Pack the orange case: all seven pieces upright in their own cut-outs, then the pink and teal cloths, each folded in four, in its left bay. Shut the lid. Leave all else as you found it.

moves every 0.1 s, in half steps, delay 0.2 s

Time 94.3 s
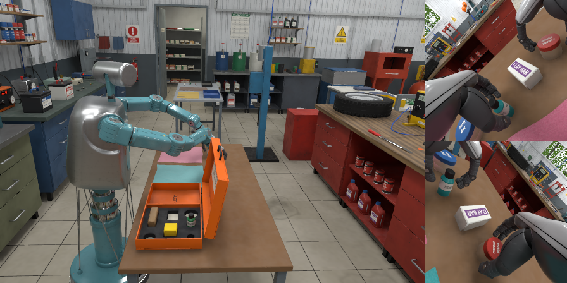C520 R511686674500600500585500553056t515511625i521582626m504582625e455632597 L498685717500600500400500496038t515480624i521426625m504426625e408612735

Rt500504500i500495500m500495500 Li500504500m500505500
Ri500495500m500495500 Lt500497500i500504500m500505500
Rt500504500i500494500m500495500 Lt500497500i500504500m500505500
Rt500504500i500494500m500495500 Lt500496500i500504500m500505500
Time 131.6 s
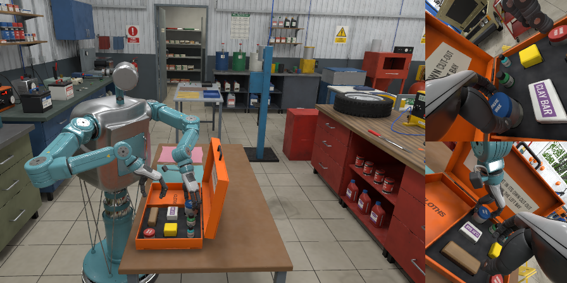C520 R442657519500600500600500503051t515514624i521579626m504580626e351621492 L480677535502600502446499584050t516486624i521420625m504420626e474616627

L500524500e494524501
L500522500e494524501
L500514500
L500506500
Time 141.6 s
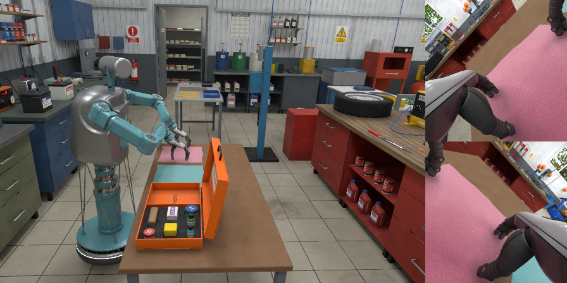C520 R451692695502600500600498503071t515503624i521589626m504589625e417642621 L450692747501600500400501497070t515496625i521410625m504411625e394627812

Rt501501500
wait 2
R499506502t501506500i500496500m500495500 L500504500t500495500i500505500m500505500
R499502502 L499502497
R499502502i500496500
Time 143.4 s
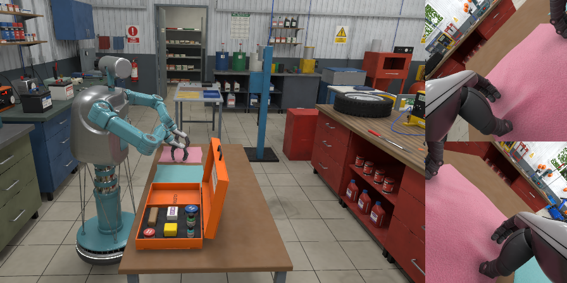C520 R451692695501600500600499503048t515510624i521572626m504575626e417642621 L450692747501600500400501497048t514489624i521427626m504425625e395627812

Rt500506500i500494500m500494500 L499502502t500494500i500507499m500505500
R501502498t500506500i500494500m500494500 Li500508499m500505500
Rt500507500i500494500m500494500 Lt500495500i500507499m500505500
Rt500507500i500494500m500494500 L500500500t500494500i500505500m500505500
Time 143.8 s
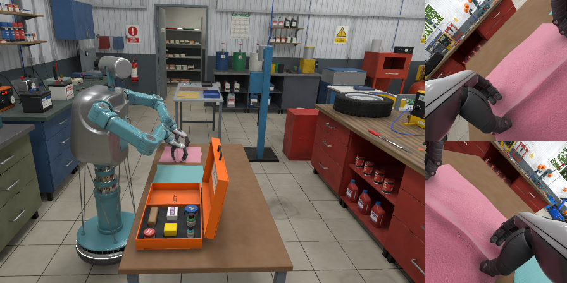C520 R451692695501600500600499503039t515513624i521565626m504569626e417642621 L450692747501600500400501497038t515484624i521432626m504431625e395627812

Rt500507500i500494500m500493499 Li500504500m500505500
R500502500t500507500i500494500m500493499 Lt500494500i500504500m500505500
Rt500508500i500493500m500493499 Lt500494500i500505500m500505500
Rt501508500i500493500m500494500 Lt500493500i500504500m500505500
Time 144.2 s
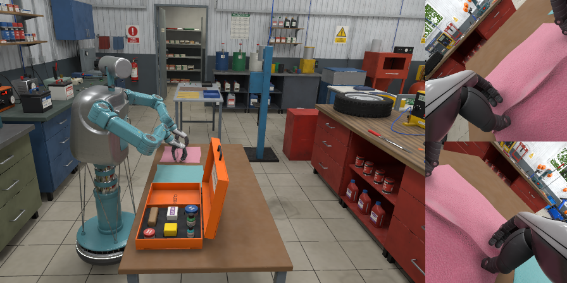C520 R451692695501600500600499503028t515517625i521558626m504563626e417642621 L450692747501600500400501497028t515481625i521439625m504437625e395627812

Rt501509500i500492499m500495500 Lt500493500i500505500m500505500
Rt501504499i500493498m500495500 Lt500493500i500505500m500505500
Rm500494499 L503502499t500493500i500505500m500505500
Rm500494499 Lt500493500i500505500m500506500
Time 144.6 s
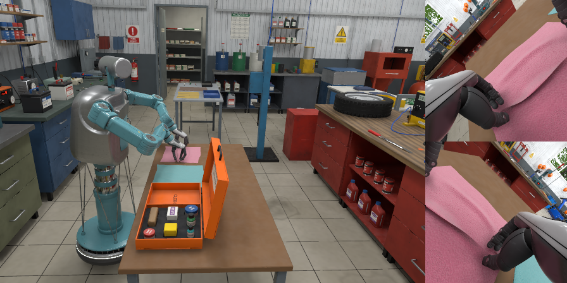C520 R451692695501600500600499503015t515523625i521549625m504556626e417642621 L450692747501600500400501497014t515473625i521445625m504443626e395627812

Rm500495500 Lt500492499i500505499m500506499
Rm500495500 Lt500491499i500505499m500506500
Rt500503500m500499500 Lt500491499i500504499m500505500
Rt500508499i500497499m500499499 Lt500494499
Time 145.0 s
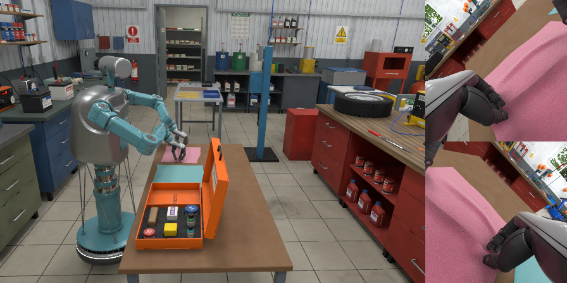C520 R451692695501600500600499503010t515524624i521547625m504550625e417642621 L450692747501600500400501497004t515469625i521450625m504449625e395627812

Rt501513498i499494497m500498498 Lt501491498i500503499m500502499
R501502498t501518496i499491496m501495498 L501504503t501485496i499508497m501504498
R502500497t502520494i498490495m501494497 L501502503t502478493i498512495m501506497
Rt501516495 Lt502477492i498513494m501506496
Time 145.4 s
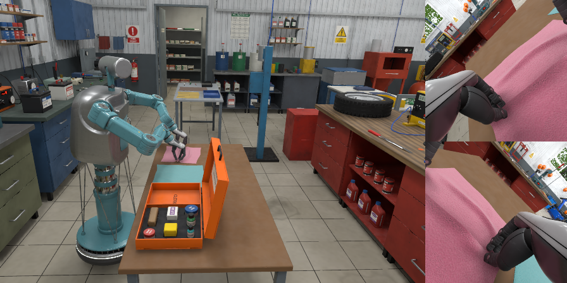C520 R451692695501600500600499503000t515531623i521542622m504549625e417642621 L450692747501600500400501497000t515467625i521452625m504453625e395627812

R501502498i498494497m500495498
Rt502513496i498495497
Rm500494498
Rt502514496 Lm500507497
Ri497495498
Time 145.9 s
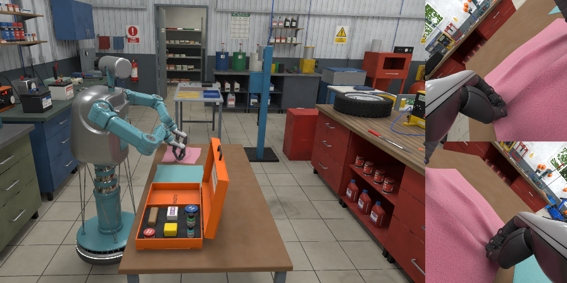C520 R451692695501600500600499503000t515535623i523541622m504547624e417642621 L450692747501600500400501497000t516466625i522453625m505453625e395627812

Rm501494497
Rt502514495
hold
R498492499 L500492500
R496476499t502513496 L496476499t501479493i497511495
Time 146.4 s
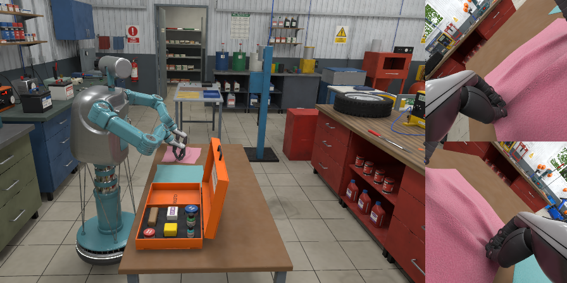C520 R451692695501600500600499503000t515535623i523542623m505547625e417642621 L450692747501600500400501497000t516466625i522453625m504453625e395627812

R493464500 L493464500
R493460500 L493460500
R496470499m499494497 L496472499
L497488501
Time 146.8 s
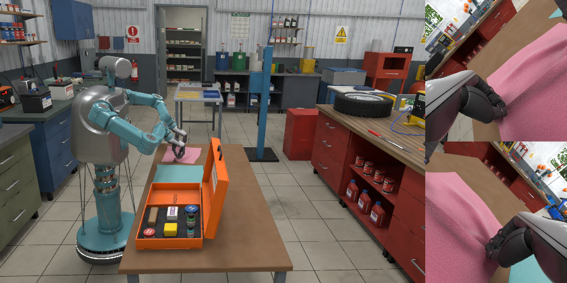C520 R450688695501600500600499503000t515535623i523542623m506547625e417641621 L449688747501600500400501497000t515465625i520452625m504454625e394626813

Ri497495498 Lt502480493
Rt502512496 Lm500505497
hold
hold
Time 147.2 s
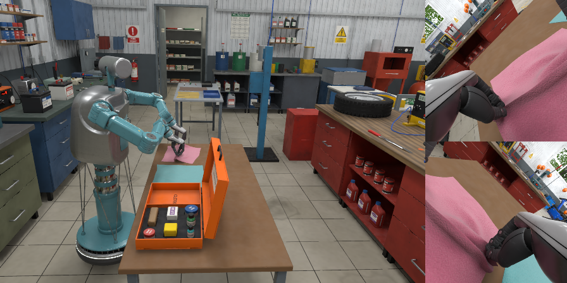C520 R450684695501600500600499503000t515535623i523542623m504547625e418639620 L448684747501600500400501497000t515465625i519452625m504454625e394624813

Ri498494497 Lt502481493
hold
hold
hold
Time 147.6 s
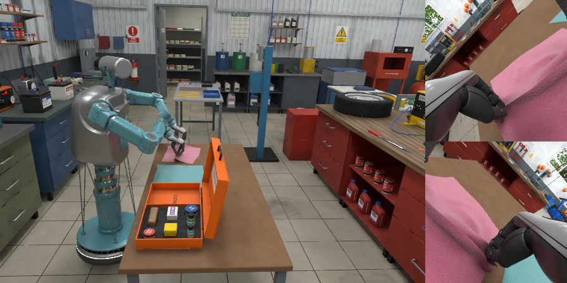C520 R450684695501600500600499503000t514535623i520543623m504546625e418639620 L448684747501600500400501497000t515465625i519452625m503454625e394624813

hold
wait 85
R490484500501500503500 L491484499501500503500
R481468499500500507500e509482501 L482468498500500507500
R471448500498500513500e515474503 L468446497499500512500
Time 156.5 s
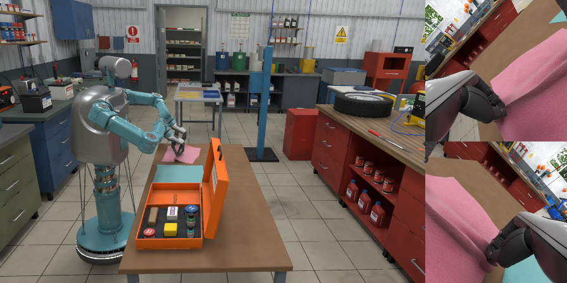C520 R449684695501600500600499503000t514535623i520542623m504546625e418639620 L448684747501600500400501497000t515465625i519452625m503454625e394624813

R461432500499498516500e514470507 L458432498500498517500e503458507
R454422500499498519500e519456508 L452424496501498520500e505452506
R452420499498498521500e525428505 L450420495500498522500e505452503
R454422500498498521500e527408504 L450422495498498521500
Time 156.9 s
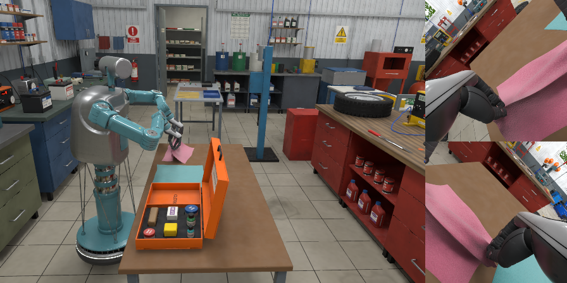C520 R442672695492600500600508503000t514535623i520542623m504546625e420635621 L441672747492600500400492497000t515465625i519452625m503454625e394619815

R457424500498498521500e521402502 L455424496499500519500
R464440500499500516500e513416502 L462440496500500517500
R476458500499500512500e507438500 L473458496501500513500
R487478501500500507500e503468499 L487478498
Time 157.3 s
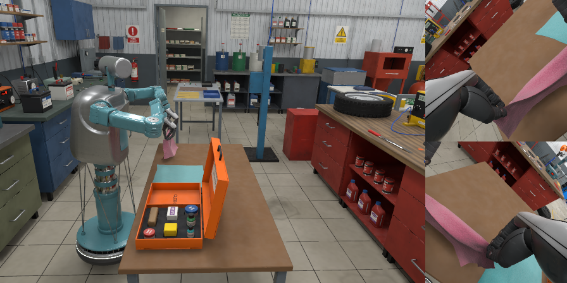C520 R431654694477597499597523504000t514535623i520542623m504546625e426614622 L429655745477597499403477496000t515465625i519452625m503455625e395608815

Re500488500
hold
hold
L500500500499500502500
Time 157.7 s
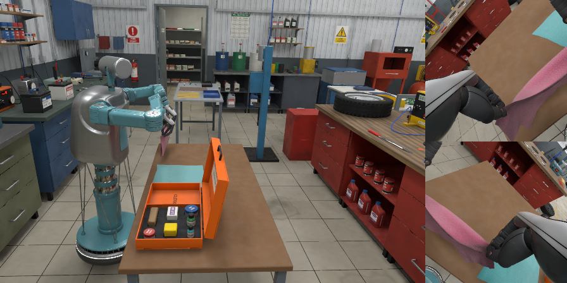C520 R430652695474597499597526504000t514535623i520542623m504546625e426609622 L427652745475597499403475496000t515465625i519452625m503455625e395606815

hold
hold
hold
hold
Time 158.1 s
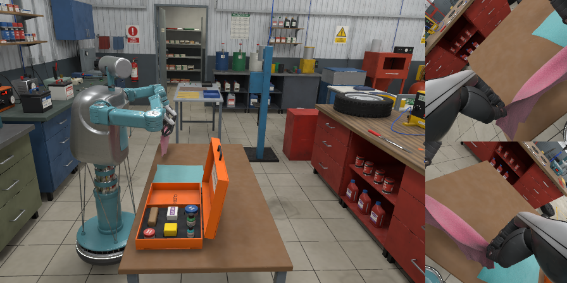C520 R430652695474597499597526504000t514535624i520542623m504546625e426609622 L427652745474597499404474496000t515465625i519452625m503455625e395606815

hold
hold
hold
R512514501e501494496 L513514502
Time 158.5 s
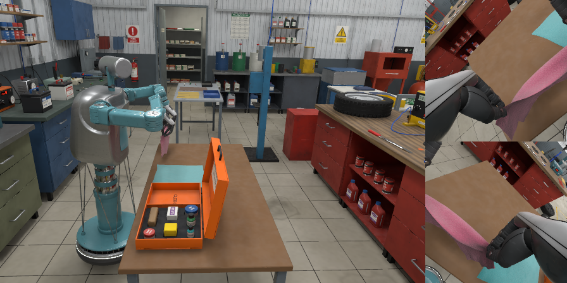C520 R430652695474597499597526504000t514535624i520542623m504546625e426609622 L427652745474597499404474496000t515465625i519452625m503455625e395606815

R526530501e500490493 L528532502
R544548503e499506494 L542550502
R554562503e498526496 L552562502
R557570502e497536498 L557570502
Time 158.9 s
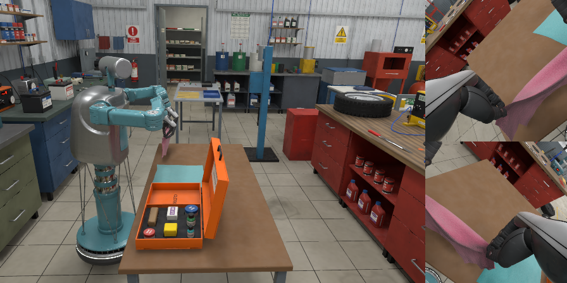C520 R435657695474597499597526504000t514535624i520542623m504546625e426609621 L433658746474596499404474496000t515465625i519452625m503455625e396609814

R559572502e496546502 L558570503
R559572502 L561570503
R558572503 L560570504
R558566503 L558566503
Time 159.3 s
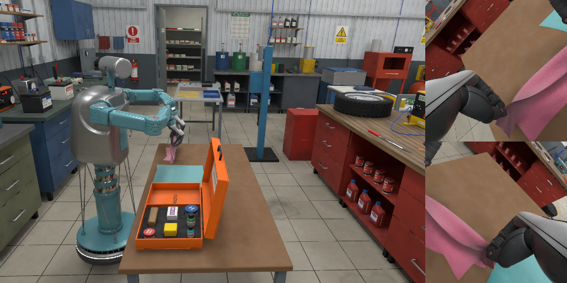C520 R446670695474596499596526504000t514535624i520542623m504546625e426615621 L443671746473596499404473496000t515465625i519452625m503455625e398614812

R555560504 L557562502
R552552502 L552554502
R548544504 L549544502
R541536504 L542534502
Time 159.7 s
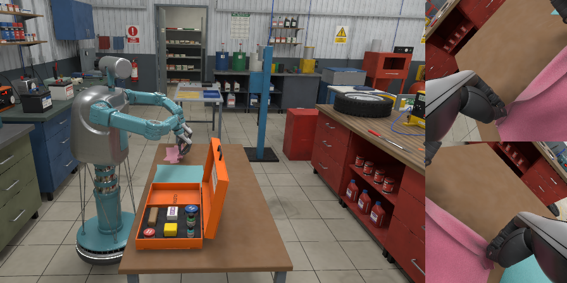C520 R459685696474596499596526504000t514535624i520542623m504546625e425624625 L457686747473596499404473496000t515465625i519452625m503455625e403622805

R532528503 L533526501
R520516499 L519516501e507500490
hold
hold
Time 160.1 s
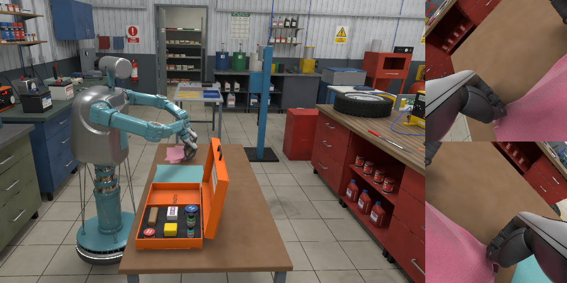C520 R465691696474596499596526504000t514535624i520542623m504546625e425626629 L463691747473596499404473496000t515465625i519452625m503455625e405625802

hold
hold
Rt502509497i500499499m500499499 Lt501485495i501508497m501500499
Rt501494501i502518505m500516502 Lt500503499i502488502m499482502
Rt501476502i502539505m500534503 Lt500523500i502471502m499464502
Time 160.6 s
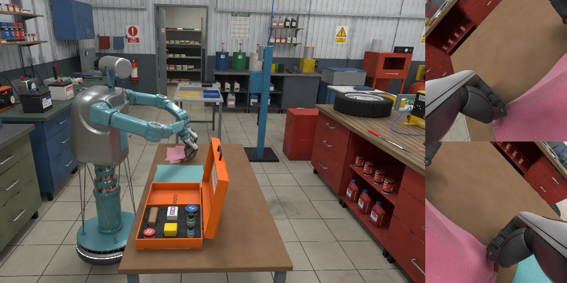C520 R466691696474597499597526504000t514535624i520543623m504546625e424627629 L464691747474597499404474496000t515465625i519452625m503454625e405624801

Rt501470501i502544502m500537501 Lt500531499i501460500m500463501
Ri500533499m501524499 Lt500528500i500468498m502476499
Rt500487499i499525497m501516498 Li500473497m501483499
Ri499520497m501517498 Li500480497m502485499
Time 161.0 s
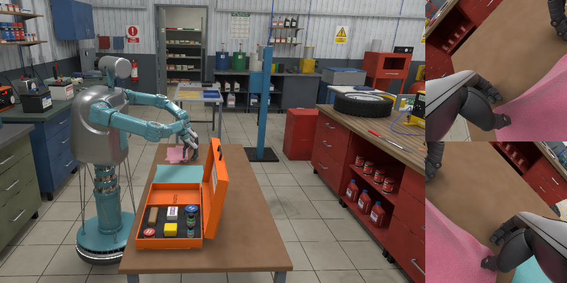C520 R465690696475597499597525505054t515509625i522577626m504579626e424626629 L463690747474597499403474496054t516490625i521423626m503420626e405624802

Ri499520497m500516498 Li500481497m501486499
Ri500518497m500513498 Li500484497m501488499
Ri500514498m500509499
R504510498 Li500492499m500493500
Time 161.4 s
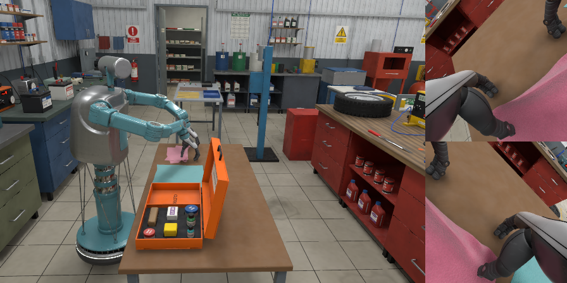C520 R465690696475597499597525505071t515504624i520589624m505591624e425626629 L463690747475597499403475496071t515496624i521409624m505410624e405624802

Ri501509499m499504501 Li500494500m500494501
R508510498m499502502 L509508504i500496501m500495501
R518508498i501507500m499501502 L519506504501498503500i500497501
R527506499m499501502 L527506504i500498501m500497501
R530504499i500503501m500502502 L529504503i500498501m499498501
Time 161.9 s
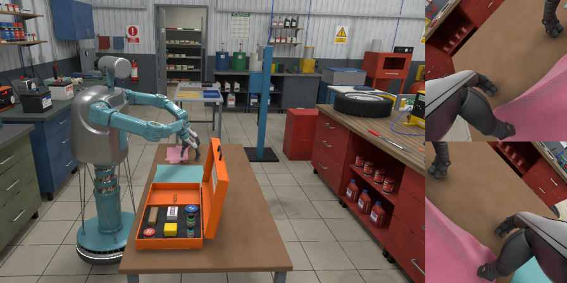C520 R466690696476597499597524505075t515504624i521594624m504594624e425626629 L464690747475597499403475496075t515496624i521405624m505408624e405624802

R532504500i500502500m500502501 L529502503i500498501
R530500501i500500501m500502501 L530500501i500498500m499499501
R526488501500500500500i500499501m500502501 L528486502501500498500m500500501
R519466501499500497500i500497501m500501500 L519464501501500496500i500499500m500501501
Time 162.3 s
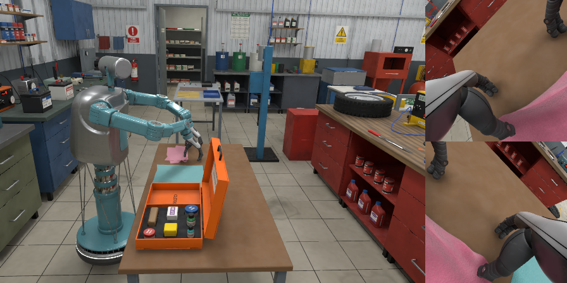C520 R471689696475597499597525505074t515504624i521595625m504591626e425626631 L469690747474597499403474496074t515496624i521408626m504407625e407624799

R508448503502496494500i500494500m500498499e507468493 L506446499500504493500i500503500m500503500
R500442507503490492500i500495500m500497499 L495442494498510492500i500504500m500504499
R496454509503482492500 L485454487498520492500i500504500
R493472514503472495500 L474474482500530493500
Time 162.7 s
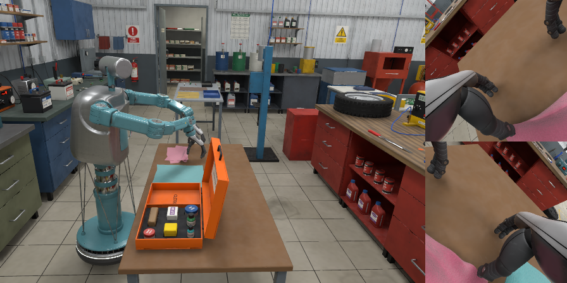C520 R475682697478597499597522507072t515504624i521592625m504591626e426620631 L473682747478598499402478498073t515496624i521408626m504408626e408620800

R491486520503466495500i500499500m500499500 L467488477500534493500
R488492521505464496500 L465492476499536494500e486492520
R486492520505464496500 L465492476496536495500
R488492518504464498500 L467492477497536493500
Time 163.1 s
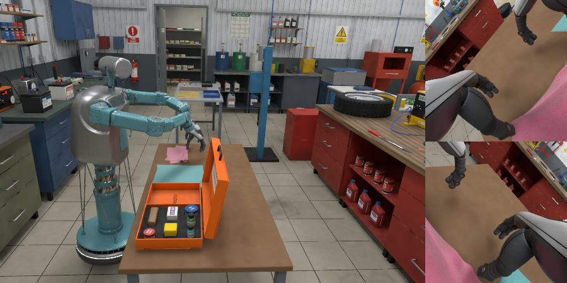C520 R474676700483598497595518527071t515504624i521590625m504590625e426619629 L467676743484599503403484519071t515496624i521410626m504410625e405618804

R489492519504464498500 L464492478499536494500
R488492521505464496500 L466492479499536494500
R488490521505464496500 L467492477498536496500
R489490519505464496500e501494498 L467492477498536496500
